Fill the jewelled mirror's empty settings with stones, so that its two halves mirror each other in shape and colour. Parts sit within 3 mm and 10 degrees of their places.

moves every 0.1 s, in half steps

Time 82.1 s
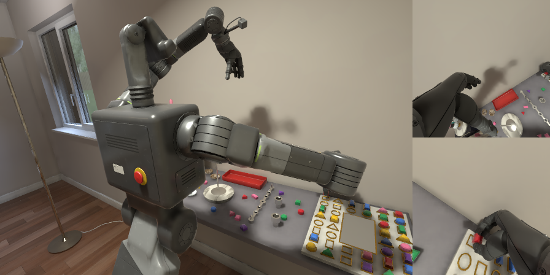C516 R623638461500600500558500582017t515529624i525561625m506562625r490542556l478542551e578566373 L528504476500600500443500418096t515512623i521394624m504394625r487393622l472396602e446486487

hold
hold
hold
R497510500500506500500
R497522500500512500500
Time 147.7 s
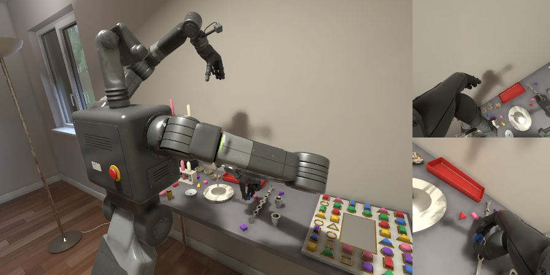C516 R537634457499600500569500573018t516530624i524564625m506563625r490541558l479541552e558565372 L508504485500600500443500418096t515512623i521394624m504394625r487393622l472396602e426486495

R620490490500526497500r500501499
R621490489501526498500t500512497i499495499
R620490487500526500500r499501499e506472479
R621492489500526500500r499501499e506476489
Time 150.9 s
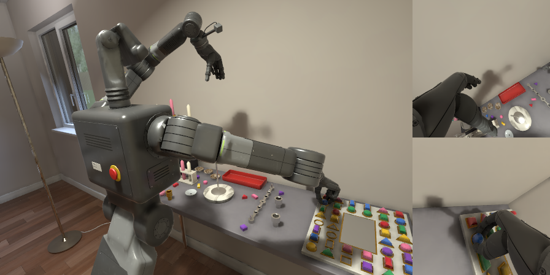C516 R616643451500600500599500515018t515530625i523563625m506563625r490543556l478541551e558565381 L508504485500600500443500418096t515512623i521394624m504394625r487393622l472396602e426486495

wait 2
R498498499t500508498i500497499m500496499
Rt500503500i500499500m500498500
R497500500t500499500i500501500m500501500
Rt500499500i500502500m500502500
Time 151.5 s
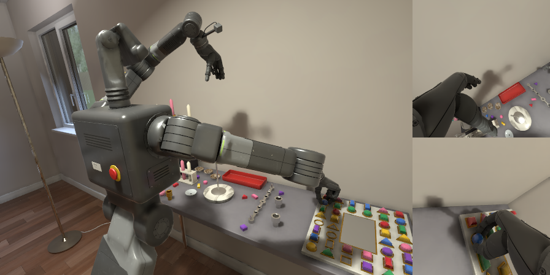C516 R616643451500600500599500515020t515528625i524564625m506563626r490543556l478541551e558565381 L507504485500600500443500418096t515512623i521394624m504394625r487393622l472396602e426486495

Rt500499500i500502500m500503500
Rt500498499i500503500m500503500
Rt500494499i500506500m500508500r500499501l500499501
R498494499t500492499i500509500m500513500r500500503l501498503
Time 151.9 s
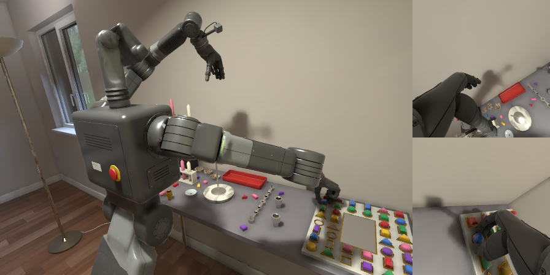C516 R616644451500600500599500515026t515525624i524568625m506565624r490543556l478541551e558565381 L508504485500600500443500418096t515512623i521394624m504394625r487393622l472396602e426486495

R496470499t500494500i500506500m501513501r500500504l500498505e508482496
R492442501m501506500r500499503l500499503
R471422506500500500500m500499500r500497504l500500502
R447422510499498502500m500497500r500498504l501500502
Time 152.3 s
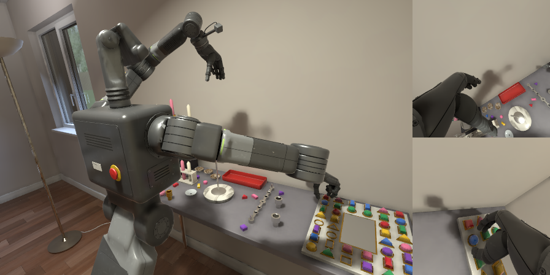C516 R615637451500600500599500515041t515519624i524574625m506577625r490542561l478539555e560560378 L508504485500600500443500418096t515512623i521394624m504394625r487393622l472396602e426486495

R420430523499496502500r500499505
R405444536500494500500r500500502l500500502
R397458550500494500500r500500502l500500502e502492514
R398468559500494500500e500498533
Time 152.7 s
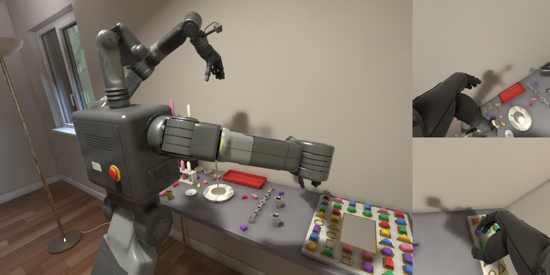C516 R600625456500600500598500518040t515519624i524574625m506574625r490540565l478539558e561557376 L507504485500600500443500418096t515512623i521394624m504394625r487393622l472396602e426486495

R399476564499492502500l501500502e498504546
R398482569499492502500e495510556
R401484571500492500500e493510562
R402488574500490500500
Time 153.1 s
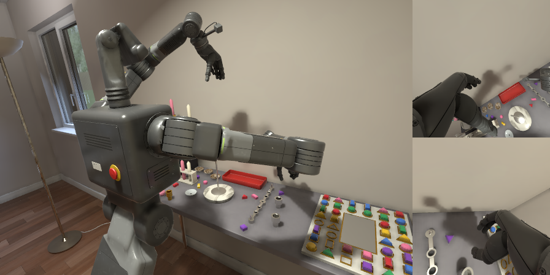C516 R579621471500600500597500523040t515519624i524574625m506574625r490540566l479539560e560558387 L508504485500600500443500418096t515512623i521394624m504394625r487393622l472396602e426486495

R403490575500488500500
R405492576500488500500
R405494576500488500500e475514576
R403496575500486500500e472508577
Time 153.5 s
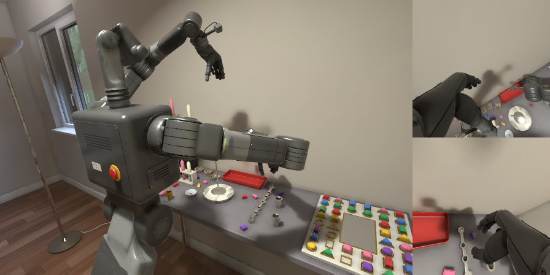C516 R563620483500600500595500530040t515519624i524574625m506574625r490540566l479539560e556562401 L508504485500600500443500418096t515512623i521394624m504394625r487393622l472396602e426486495

R405496573500484500500e469504577
R403498572500482500500
R401500571500482500500
R400502570500480500500
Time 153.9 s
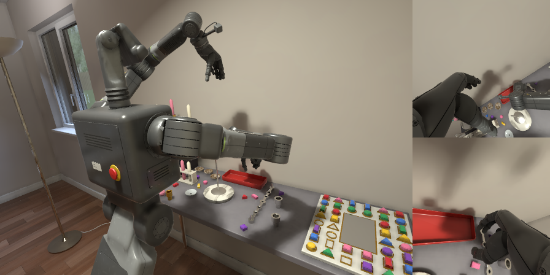C516 R545620498500600500592500540040t515519624i524574625m506574625r490540566l479539560e549563416 L508504485500600500443500418096t515512623i521394624m504394625r487393622l472396602e426486494

R401504568500478500500e451508568
R398506566500476500500e448508566
R397510560500476500500e446506562
R394514555502474501500e445510556
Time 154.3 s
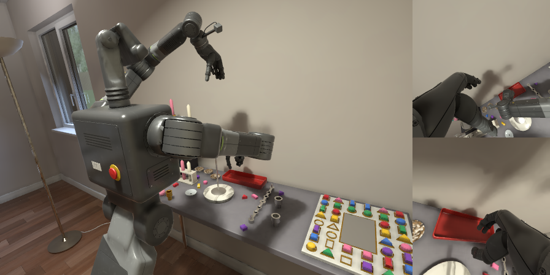C516 R526621511500600499585501553040t515519624i524574625m506574625r490540566l479539560e539565429 L507504485500600500443500418096t515512623i521394624m504394625r487393622l472396602e426485494

R392518547503472500500e447508550
R390524540503470500500
R390532530500468500500
R390540523500464500500
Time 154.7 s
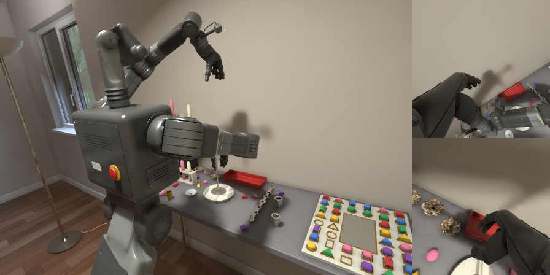C516 R502626521500600500571500570040t515519624i524574625m506574625r490540566l479539560e529567438 L507504485500600500443500418096t515512623i521394624m504394625r487393622l472396602e426486494

R397552510500462500500
R412560501502464501500
R436564495502468501500e476526502
R464556495502474501500
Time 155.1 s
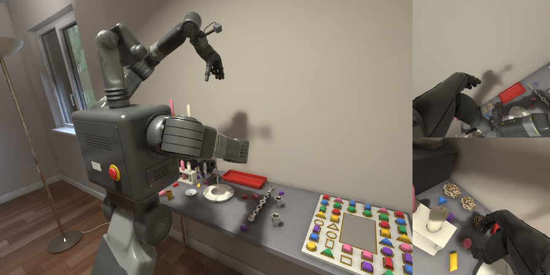C516 R485638522500600499552501585040t515519624i524574625m506574625r490540566l479539560e521573440 L507504485500600500443500418096t515512623i521394624m504394625r487393622l472396602e426486494

R488532496
R497512498500494500500
hold
hold
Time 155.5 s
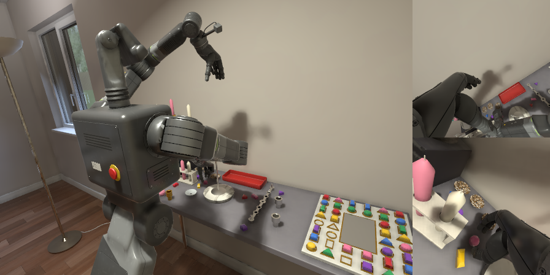C516 R483642522500600500546500589040t515519624i524574625m506574625r490540566l479539560e520575440 L507504485500600500443500418096t515512623i521394624m504394625r487393622l472396602e426486494

hold
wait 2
R502498497
hold
hold
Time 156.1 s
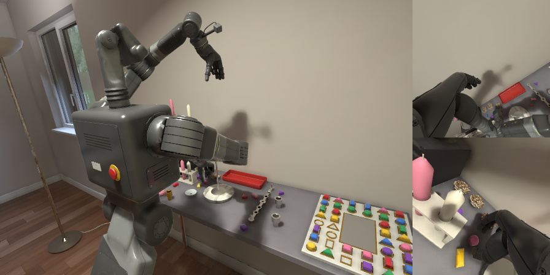C516 R483642522500600500546500589040t515519624i524574625m506574625r490540566l479539560e520575440 L507504485500600500443500418096t515512623i521394624m504394625r487393622l472396602e426486494

hold
R498508499t500503500i500498500m500497500
R498520499t500505500i500495500m500495500
R497526498t500505500
R498520499t500504500i500496500m500495500
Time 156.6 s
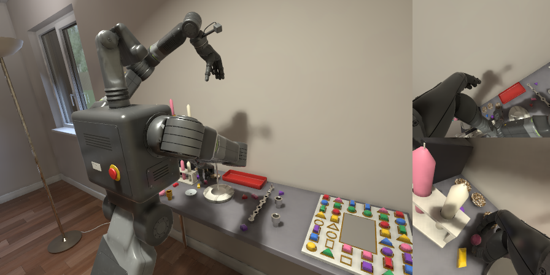C516 R483646522500600499546501589031t515523624i524570625m506570625r490540566l479539560e519576439 L507504485500600500443500418096t515512623i521394624m504394625r487393622l472396602e426486494

R498510499t500504500i500496500m500495500
Rt500504500i500496500m500495500
Rt500504500i500496500m500495500
Rt500504500i500496500m500495500
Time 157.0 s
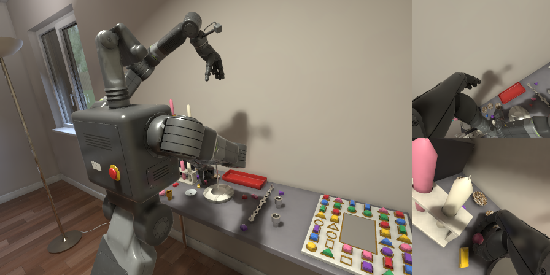C516 R483647522500600499546500589022t515528625i524565625m506564625r490540566l479539560e519577439 L507504485500600500443500418096t515512623i521394624m504394625r487393622l472396602e426486494

Rt499500500i500496500m500499500
Ri500495500m500501500
Rt500505499i500499500m500497499l500500499
R501494498t502512497i499498499m500494498r500500497l500500498
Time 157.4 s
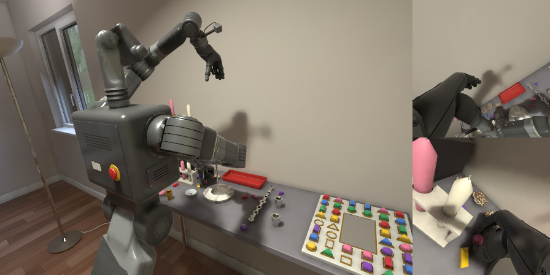C516 R483647522500600500546500589021t514527625i524562626m506563625r490540566l479539560e519577439 L507504485500600500443500418096t515512623i521394624m504394625r487393622l472396602e426486494

R501472498t502511498m500495499l500500497
R505444504t501511497i499496498m500495498r500500497
R519422514502492501500r500500497l501501497e531456506
R541416526500486500500r500500497
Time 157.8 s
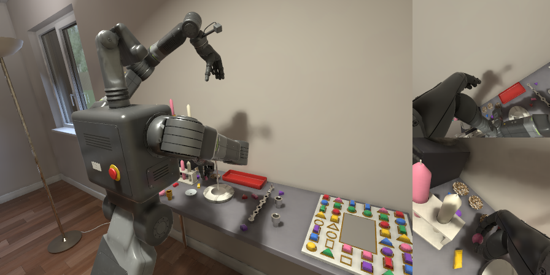C516 R484641523500600500546500589019t516529624i524563625m507563626r490540563l479539557e522573440 L507504485500600500443500418096t515512623i521394624m504394625r487393622l472396602e426486494

R566424529500480500500r500500497l501501498
R586434522500478500500r500500497l500500498
R601450496500476500500
R606462469500476500500r500501497l500500498e582466441
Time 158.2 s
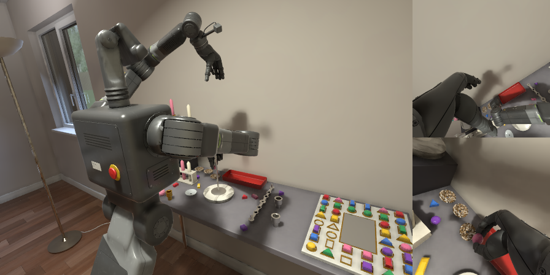C516 R500626527500600500532500595019t516529624i524563625m507563625r490540559l479540553e532564436 L507504485500600500443500418096t515512623i521394624m504394625r487393622l472396602e426486495

R599478442502476501500e585472424
R594484428502476501500e582476411
R588490416500476500500r500501499l500501499e574480405
R583494413500478500500e566480399
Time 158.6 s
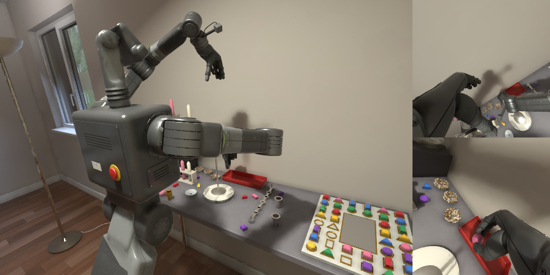C516 R517623517500600500518500598019t516529624i524563625m507563625r490541557l479540552e548559420 L507504485500600500443500418096t515512623i521394624m504394625r487393622l472396602e426486494

R580498407500478500500e557478398
R578500406500476500500m499494498r499501499l500501499
R575500407498476499500t500511497i499495499
R573502407497476500500t500512497r499502499
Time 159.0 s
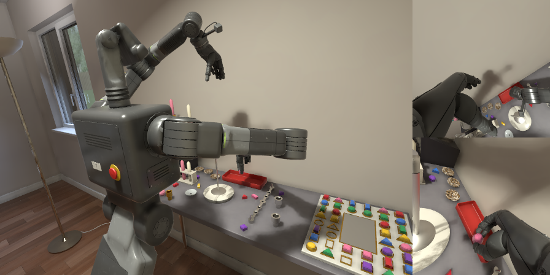C516 R535623497500600501500499600018t515529624i524563625m506563625r490542556l478542551e558555400 L508504485500600500443500418096t515512623i521394624m504394625r487393622l472396602e426485495

R572502404499476502500i499494499r500501500
R572504404500476500500m500493497
R573506403500476500500
R572506404498474499500
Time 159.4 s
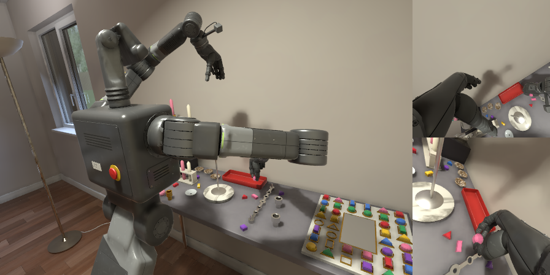C516 R549624478500600500484499599018t515530624i523563626m506563625r490543556l478542551e562551381 L508504485500600500443500418096t515512623i521394624m504394625r487393622l472396602e426486495

R572506404498474499500
R569508405500474500500
R569510405500476500500e494494438
R572510404500474500500
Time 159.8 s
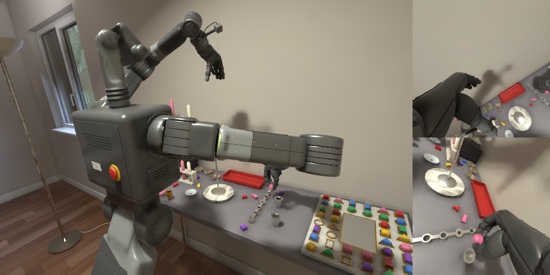C516 R564626459500600500469500595018t515529624i523563626m506563625r490543556l478542551e561551366 L508504485500600500443500418096t515512623i521394624m504394625r487393622l472396602e426486495

R574510405500474500500
R574514405500474500500
R574518408500474500500
R576520409498474499500
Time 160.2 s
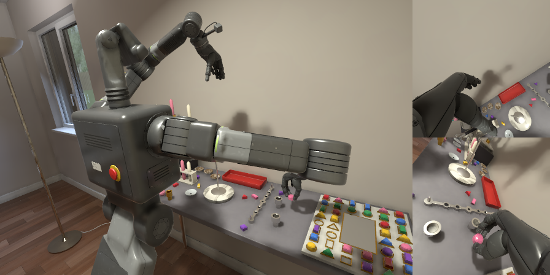C516 R579629441499600500453499588018t515529624i523563626m506563625r490543556l478542551e560551358 L508504485500600500443500418096t515512623i521394624m504394625r487393622l472396602e426486495

R575526414498474499500
R573528420498476499500t500513496i499494498
R559534435500480500500e502520531
R542532454500484500500t501514496m500493497
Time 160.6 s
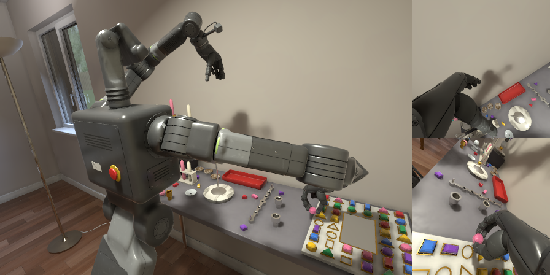C516 R593635425499600500440499580018t515530624i523563625m506563625r490543556l478542551e559555361 L508504485500600500443500418096t515512623i521394624m504394625r487393622l472396602e426486495

R521520476
hold
R498498499
R497496500500500497500
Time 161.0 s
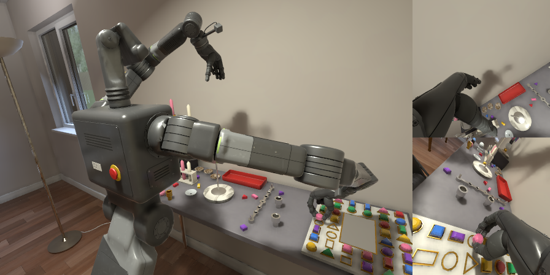C516 R596638422499600500437499577018t515530624i523563625m506563625r490543556l478542551e560557364 L508504485500600500443500418096t515512623i521394624m504394625r487393622l472396602e426486495

hold
hold
hold
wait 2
R494496501
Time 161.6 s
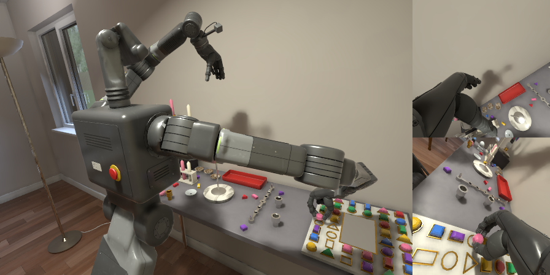C516 R596638422500600500437500577018t515530624i523563625m506563625r490543556l478542551e560557364 L508504485500600500443500418096t515512623i521394624m504394625r487393622l472396602e426486495

hold
hold
hold
R498510499500502500500
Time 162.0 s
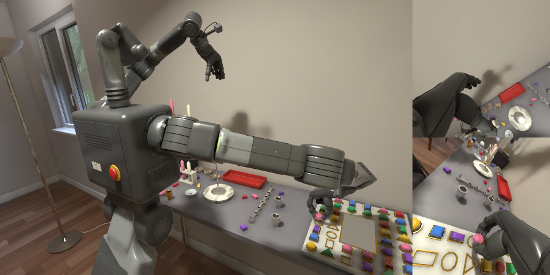C516 R596638422500600500437500577018t515530624i523563625m506563625r490543556l478542551e560556364 L508504485500600500443500418096t515512623i521394624m504394625r487393622l472396602e426486495

R500522500500504500500
R500528500
R497522500
R496512499
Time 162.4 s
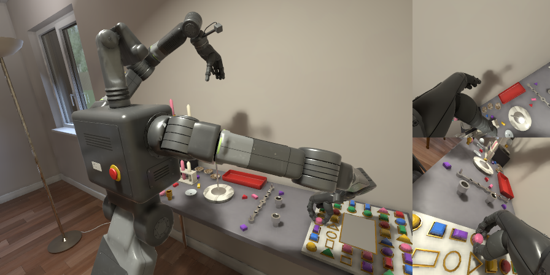C516 R596643422500600500438500579018t515530624i523563625m506562625r490543556l478542551e559559366 L508504485500600500443500418096t515512623i521394624m504394625r487393622l472396602e426486495

hold
hold
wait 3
Rt501512497m500494498
R497500500t500505499i500498499m500498499
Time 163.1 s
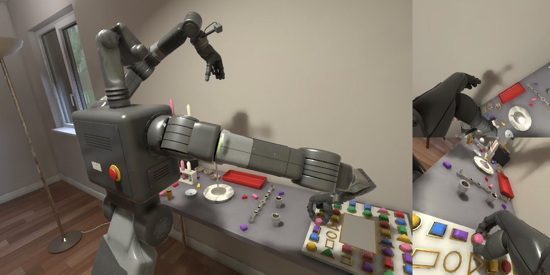C516 R596644422500600500438500579018t515529624i523563625m506562625r490543556l478542551e559560366 L508504485500600500443500418096t515512623i521394624m504394625r487393622l472396602e426486495

Rt500499500i500501500m500501500
Rt500499500
Rt500499499i500502500m500502500
Rt500499500i500503500m500503501
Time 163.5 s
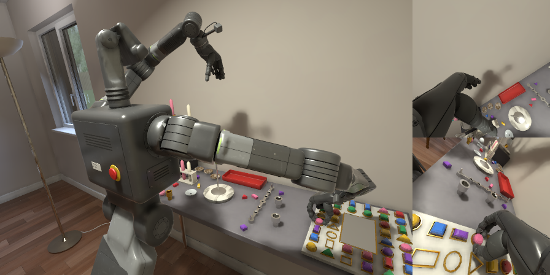C516 R596644422500600500438500579022t515527624i523564625m506563624r490543556l478542551e559560366 L508504485500600500443500418096t515512623i521394624m504394625r487393622l472396602e426486495

Rt500497500i500505500m500507501
R497494500t500496500i500505500m500509501r500499502l500499501
R493476500t500498500m500509501r500498506l501498505
R484456501r500499505l501497505
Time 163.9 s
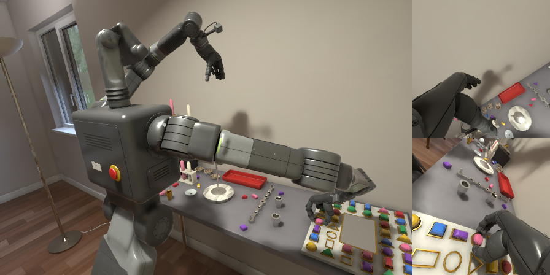C516 R596644422500600500438500578031t515524624i523569625m506570625r490542557l478541551e559559365 L508504485500600500443500418096t515512623i521394624m504394625r487393622l472396602e426486495

R462448504501502498500m501500500l501498505
R433456509502502497500m500498500r500498503l500500503
R404470521502500497500m500498500r500498504l500500503
R390480533502500497500
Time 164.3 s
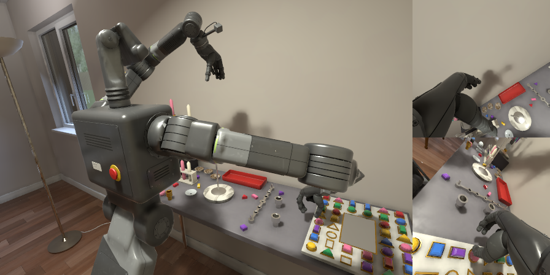C516 R585635424502600501439500579032t515524624i523570625m506571625r490539564l478539558e558552354 L508504485500600500443500418096t515512623i521394624m504394625r487393622l472396602e426486495

R388486546502500497500r500500502
R387490550505500496500r500501501l501500501e498484486
R389492554505500496500r500501501
R391492555505500496500
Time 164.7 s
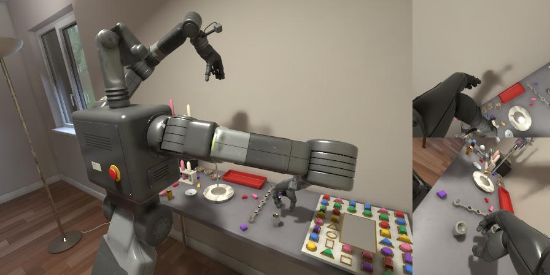C516 R566633432504600503439500579031t515524624i523570625m506570625r490540566l479539559e557549351 L507504485500600500443500418096t515512623i521394624m504394625r487393622l472396602e426486495

R391494558502500497500
R393494559502498497500
R394494561502498497500
R395494559505498496500
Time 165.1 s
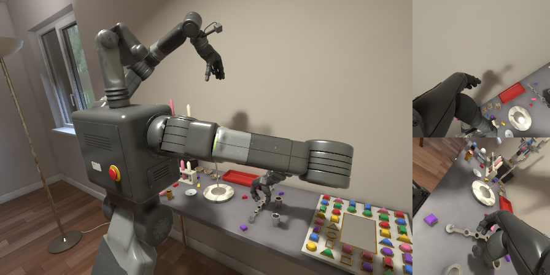C516 R544632445507600505438501578031t515524624i523570625m506570625r490540566l479539560e559551356 L507504485500600500443500418096t515512623i521394624m504394625r487393622l472396602e426486495

R394496561e511516558
R396496562504498495500
R395496563504498495500
R395496563504498495500
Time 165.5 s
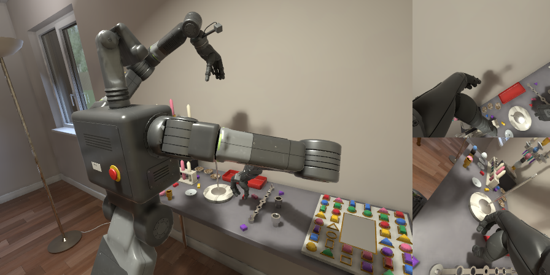C516 R524632457510599508437500577031t515524624i523570625m506570625r490540566l479539560e561556369 L508504485500600500443500418096t515512623i521394624m504394625r487393622l472396602e426486495

R396498562502498497500
R397498563502498497500
R397498563505496496500
R398498566505496496500
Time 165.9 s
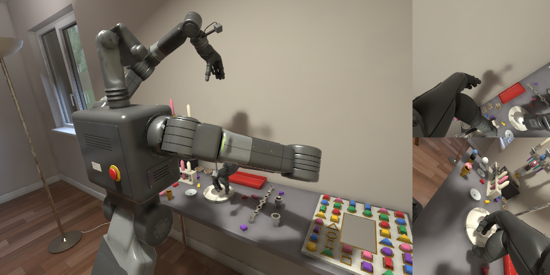C516 R506632468511599509436501576031t515524624i523570625m506570625r490540566l479539560e558565386 L508504485500600500443500418096t515512623i521394624m504394625r487393622l472396602e426486495

R399498564505496496500
R398500566504496495500e456540602
R401500565504494495500
R399502567504494495500
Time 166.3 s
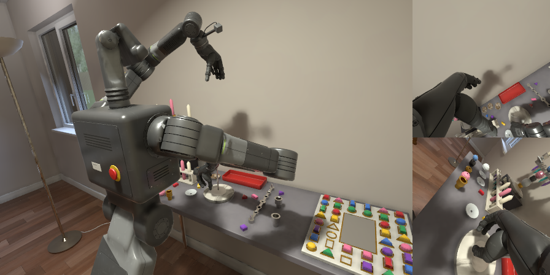C516 R487632481514598512433500574031t515524624i523570625m506570625r490540566l479539560e550573406 L508504485500600500443500418096t515512623i521394624m504394625r487393622l472396602e426486494

R401502568505494496500
R401502568505494496500
R403504569505492496500
R404506571e419508584
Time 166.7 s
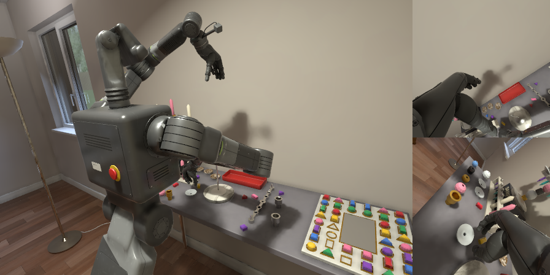C516 R466633497516598515430500571031t515524624i523570625m506570625r490540566l479539560e536579423 L507504485500600500443500418096t515512623i521394624m504394625r487393622l472396602e426486494

R407508573504492498500e415504579
R409510577505492496500e409502574
R412518577505492496500e405504566
R420524573505492496500
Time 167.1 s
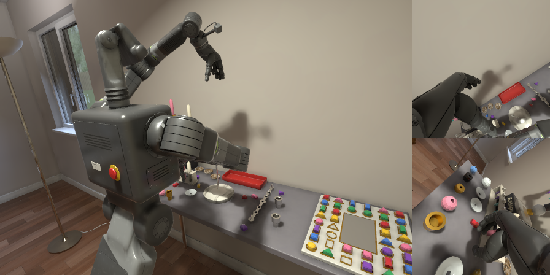C516 R448636512517597518426500568031t515524624i523570625m506570625r490540566l479539560e518579438 L507504485500600500443500418096t515512623i521394624m504394625r487393622l472396602e426486494

R441530558504492498500
R462532541504494498500
R483524520
hold
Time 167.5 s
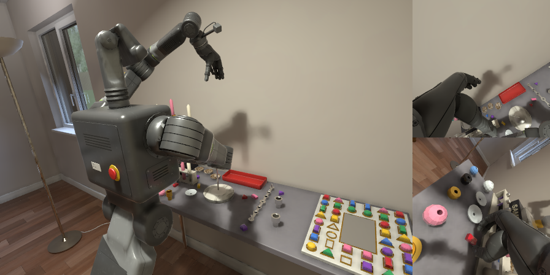C516 R439642521518596520424501565031t515524624i523570625m506570625r490540566l479539560e505580444 L507504485500600500443500418096t515512623i521394624m504394625r487393622l472396602e426486494

R501500498
hold
hold
hold
hold
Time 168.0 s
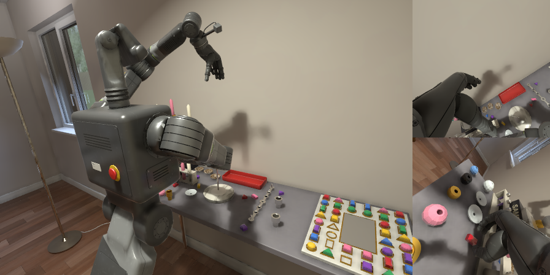C516 R439642521518596521424500565031t515524624i523570625m506570625r490540566l479539560e505580444 L507504485500600500443500418096t515512623i521394624m504394625r487393622l472396602e426486494

R501500496
hold
hold
hold
R501508498t500503500i500498500m500498500
